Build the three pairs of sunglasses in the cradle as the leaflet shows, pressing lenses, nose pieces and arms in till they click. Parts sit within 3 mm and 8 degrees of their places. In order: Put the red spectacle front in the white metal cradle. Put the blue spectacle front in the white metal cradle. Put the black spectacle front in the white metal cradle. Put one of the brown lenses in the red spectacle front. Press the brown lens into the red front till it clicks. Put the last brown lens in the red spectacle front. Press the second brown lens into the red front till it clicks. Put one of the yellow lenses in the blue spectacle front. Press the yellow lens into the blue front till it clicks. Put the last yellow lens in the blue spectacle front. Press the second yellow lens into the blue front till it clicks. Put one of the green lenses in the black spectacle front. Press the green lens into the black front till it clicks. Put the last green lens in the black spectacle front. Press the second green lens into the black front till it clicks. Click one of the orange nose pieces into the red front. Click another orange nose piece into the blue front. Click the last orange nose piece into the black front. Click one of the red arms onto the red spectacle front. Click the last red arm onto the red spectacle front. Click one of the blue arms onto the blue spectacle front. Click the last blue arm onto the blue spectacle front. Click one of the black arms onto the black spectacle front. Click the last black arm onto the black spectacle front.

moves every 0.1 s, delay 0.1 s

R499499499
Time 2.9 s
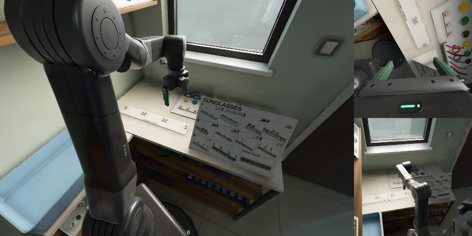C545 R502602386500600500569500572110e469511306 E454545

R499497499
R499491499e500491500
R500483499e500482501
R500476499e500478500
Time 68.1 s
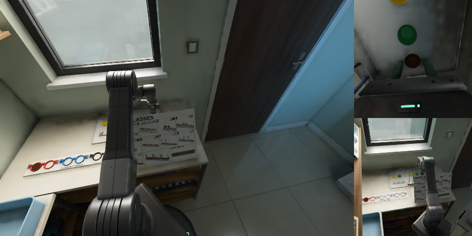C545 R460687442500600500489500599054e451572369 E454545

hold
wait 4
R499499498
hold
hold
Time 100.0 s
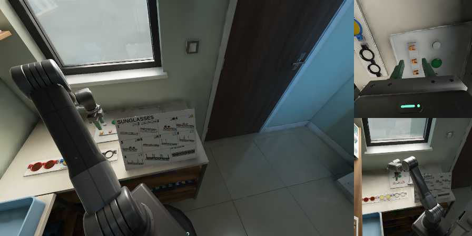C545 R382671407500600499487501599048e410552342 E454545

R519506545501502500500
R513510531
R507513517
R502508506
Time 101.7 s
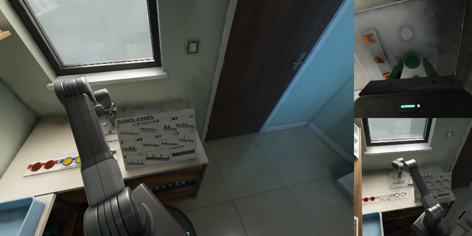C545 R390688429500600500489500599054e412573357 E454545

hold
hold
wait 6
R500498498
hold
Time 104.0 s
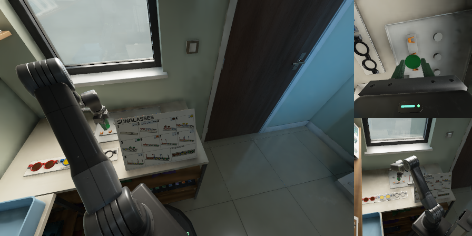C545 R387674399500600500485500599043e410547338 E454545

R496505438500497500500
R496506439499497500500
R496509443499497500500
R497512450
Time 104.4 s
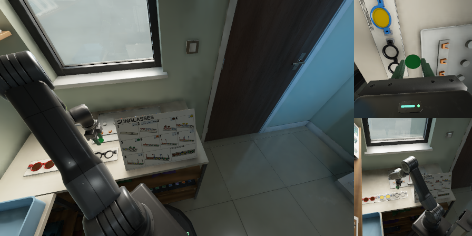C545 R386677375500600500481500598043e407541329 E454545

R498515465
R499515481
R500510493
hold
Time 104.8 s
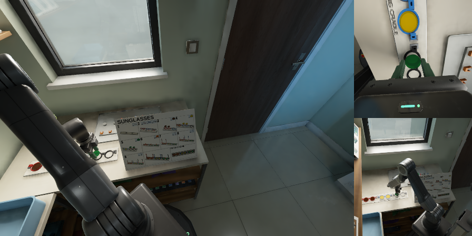C545 R384683360500600500480500598043e401541323 E454545

R501500499
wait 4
R501500500
hold
hold
hold
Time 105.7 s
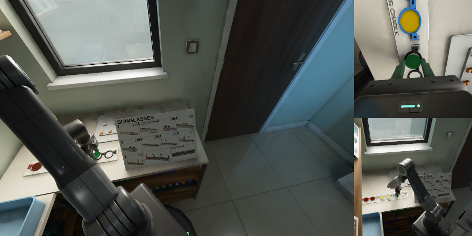C545 R385684359500600500480500598043e401542324 E454545

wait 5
R501502500
R501505500
R501506500
R501505499500500500510
R501503499500500500505
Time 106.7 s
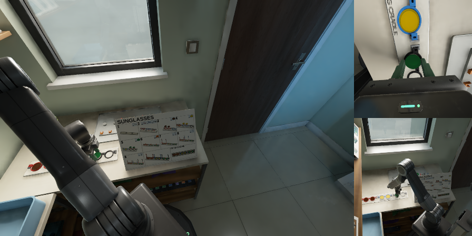C545 R385687360500600500480500598043e400544325 E454545

hold
hold
hold
hold
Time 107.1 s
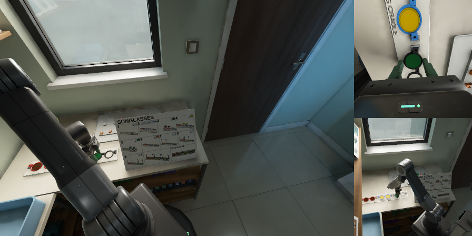C545 R385687359500600500480500598048e400544325 E454545

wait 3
R500497500
R499495499501500500469
R499496499
R500498499
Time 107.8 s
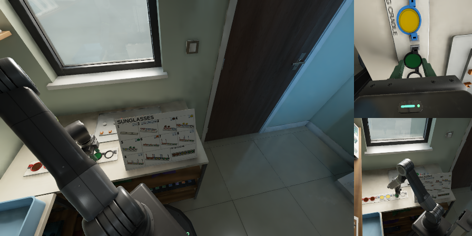C545 R384686359500600500480500598048e400543324 E454545

hold
hold
hold
hold
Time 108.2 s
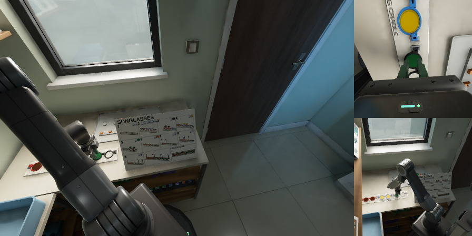C545 R384686359500600500480500598017e400543324 E454545

R501503500
R501506500
hold
hold
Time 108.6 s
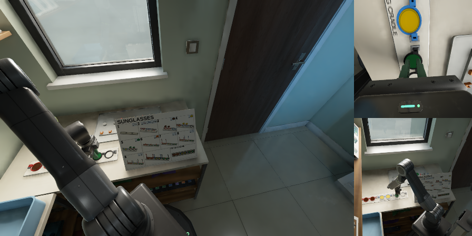C545 R385687360500600500480500598017e399544325 E454545

hold
R500504499
R500507499
R500510499
R500512499
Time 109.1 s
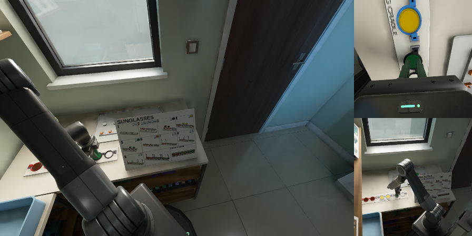C545 R384687360500600501480500598017e399544325 E454545

hold
hold
R500500499
R500486500
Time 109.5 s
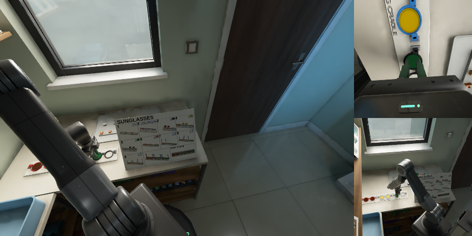C545 R384688360500600500480500598017e398544326 E454545

R501468505
R502458513500502501504
R502467528500511501500
R501481543500522500508
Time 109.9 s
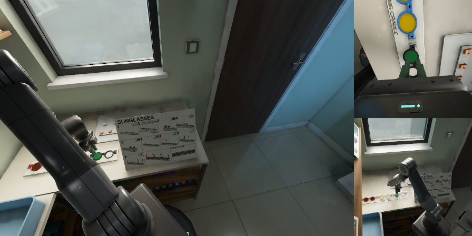C545 R385674364499600500483500599018e407536323 E454545

R502492554499530499500
R503497559500535500504
R506499560501540500500
R510499557501544500504
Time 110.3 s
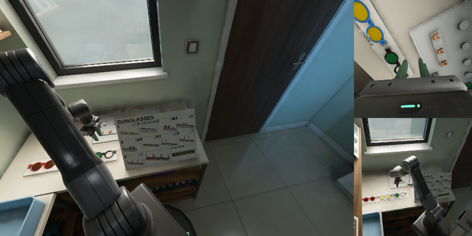C545 R386671388500600500530500595029e410543334 E454545

R514499551500545500500
R518499546500545500504
R523499542501545500500
R527499538501546500504
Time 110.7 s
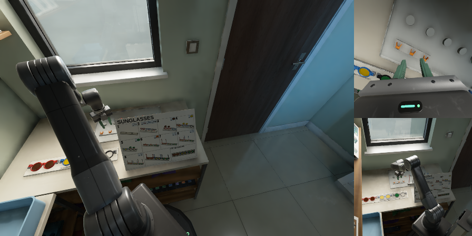C545 R391671407500600499579500562037e414550343 E454545

R532498534501546500500
R536499532500546500504
R543498529500545500500
R549499526501544500505
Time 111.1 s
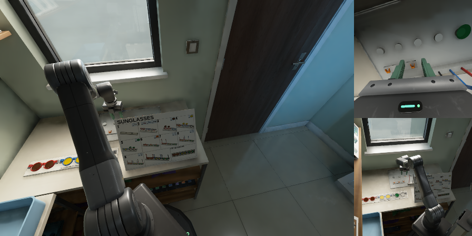C545 R405671423500600500600500497045e422555352 E454545

R554498523501542500500
R556499520500539500504
R555502518500534500500
R550506515500528499500
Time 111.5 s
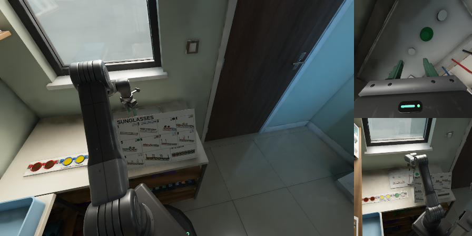C545 R427671434500600500578500438054e434558359 E454545

R535510510501516499500
R519513505501505500500
R507509502
hold
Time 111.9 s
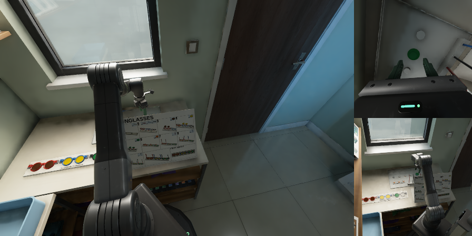C545 R443675439500600500559500419054e442562363 E454545

hold
R500499498
R500501498
R500512498
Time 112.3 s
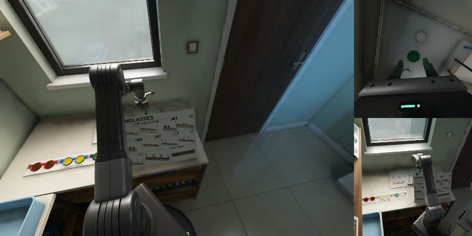C545 R444676439500600500559500420054e442563364 E454545

R501523498
R501526499
R500520499
R500511498
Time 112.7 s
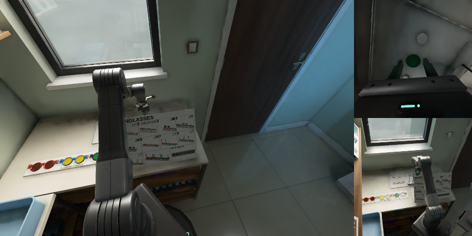C545 R444686439500600500559500420054e442568366 E454545

hold
R500499499
R500499499500500500486
hold
hold
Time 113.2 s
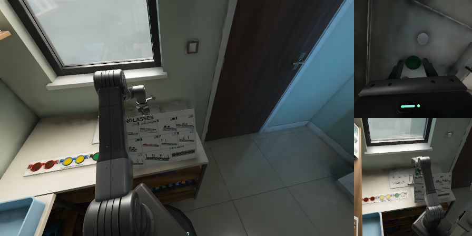C545 R444688439500600500559500420054e442570367 E454545

hold
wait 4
R499498498
hold
hold
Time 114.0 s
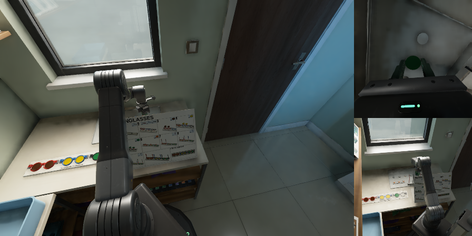C545 R444687439500600500559500420043e442570367 E454545

hold
R500485499
R498471498
R490463495500501500500
R479465490
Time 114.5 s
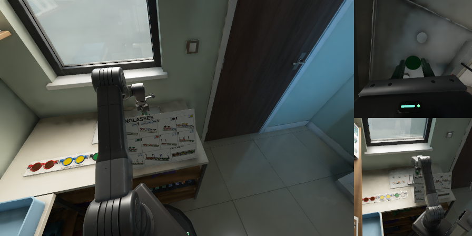C545 R443681439500600500559500420043e442566365 E454545

R462476484500501500500
R449489477500502500500
R442497472500503500500
R443499467500503500500
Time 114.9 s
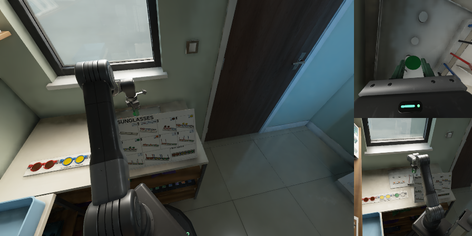C545 R428671433500600500558500418043e434557358 E454545

R448499461500504500500
R454500454500505500500
R463500446500505500500
R472500440500504501500
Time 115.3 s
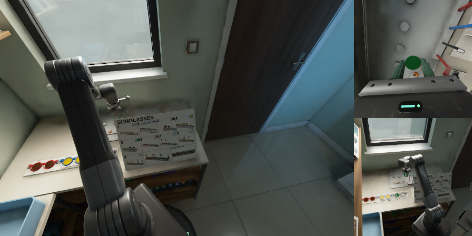C545 R403672413501600500552500414043e419549345 E454545

R484499436500504501500
R494500434499504500500
R502501433499504500500
R507503435
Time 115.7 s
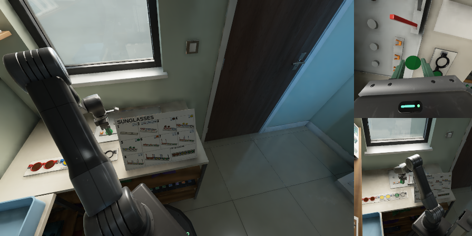C545 R397672386500600500546500411043e415538332 E454545

R508512444500502500500
R507522456
R505526474499501500500
R503523488
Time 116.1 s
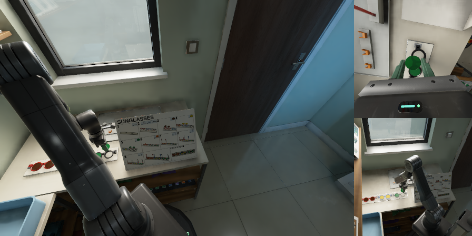C545 R400677366500600501544501410043e412535327 E454545

R501514496
hold
hold
hold
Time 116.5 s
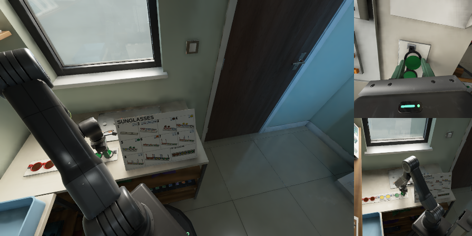C545 R400684363500600500544500410043e409539329 E454545

hold
hold
hold
R501500500
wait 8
R501503499
R502506499
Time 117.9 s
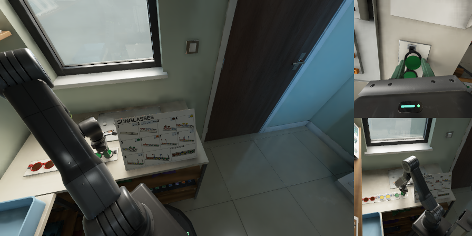C545 R401685363500600500544500410043e409540329 E454545

R502507500
R501505500500500500510
R500503499500500500505
hold
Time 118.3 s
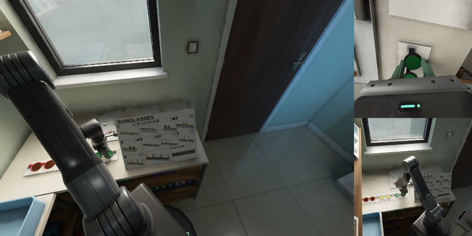C545 R401687363500600500544500410043e408542331 E454545

hold
hold
hold
hold
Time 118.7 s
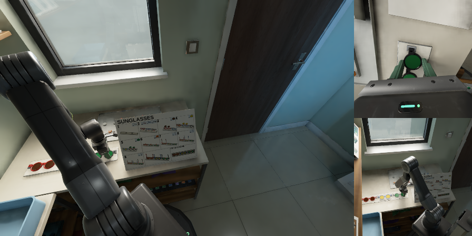C545 R401687363500600500544500410048e408542331 E454545

hold
R500497499
R500495499500500500469
R500496499
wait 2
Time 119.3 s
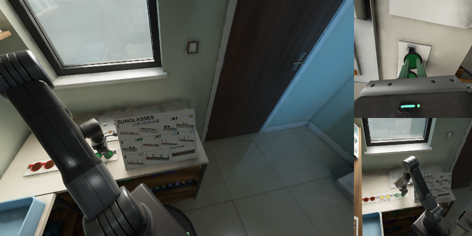C545 R401686363500600500544500410017e408541330 E454545

hold
R500502499
R500505499
R501504500
R501501500
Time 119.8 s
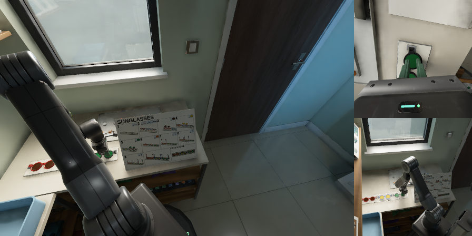C545 R400687363500600500544500410017e407542331 E454545

hold
hold
R500504499
R500507499
R500510499
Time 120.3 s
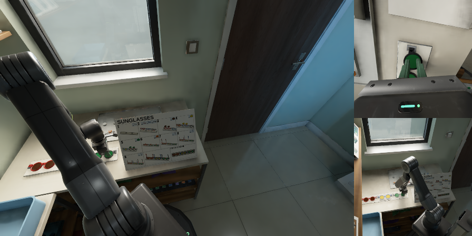C545 R400687363500600500544500410017e407542331 E454545

R501512499
hold
hold
R501498499
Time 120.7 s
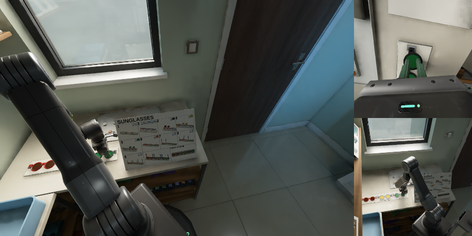C545 R400688363500600500544500410017e407542332 E454545

R500483500
R496466506
R492458514501501500504
R482469529500505500500
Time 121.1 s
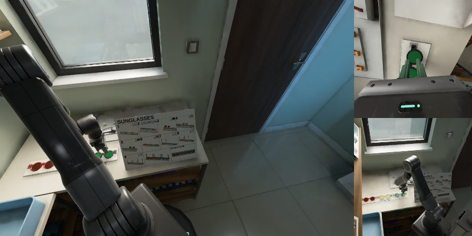C545 R399676366500600500543500410017e412535326 E454545

R473484542500508500508
R468494551500511500500
R466497554500512500504
R467501553500511500500
